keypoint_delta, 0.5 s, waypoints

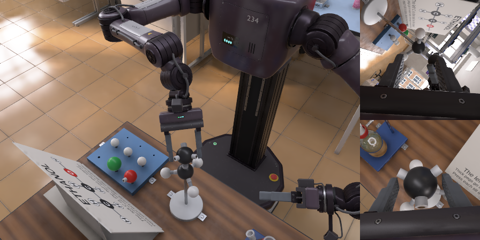R -4 661 505, 9 79 -61, -99 4 -10, 64. L 198 701 402, -93 28 23, -35 -82 -46, 47. Base. Camera 1653, -2 72 69, 100 3 0

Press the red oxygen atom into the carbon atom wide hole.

R495477519500499501500499501 L500500499499501500500501500 B500500500
